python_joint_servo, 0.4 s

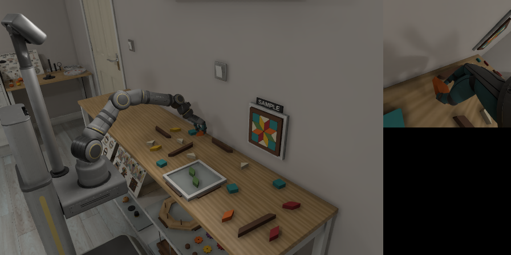R joints -25 50 -31 66 -15 48 88, 658 -21 52, 20 4 -98, 38 -92 4, 13, tips 13 20 104, 13 56 106, 6 37 55. Torso joints 440. Base. Camera -150 -1150 764, 49 75 -44, 82 -57 -5
arm.servo_j([-0.440, 0.874, -0.550, 1.158, -0.268, 0.836, 1.538])
arm.gripper.move(0.013)
arm.move_thumb(0.013, 0.020, 0.104)
arm.move_index(0.013, 0.056, 0.106)
arm.move_middle(0.006, 0.037, 0.055)
torso.move(0.440)
base.move(0.000, 0.000, 0.000)

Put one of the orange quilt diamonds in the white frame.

arm.servo_j([-0.450, 0.740, -0.659, 1.393, -0.309, 0.895, 1.734])
arm.gripper.move(0.000)
arm.move_thumb(0.014, 0.027, 0.104)
arm.move_index(0.014, 0.049, 0.104)
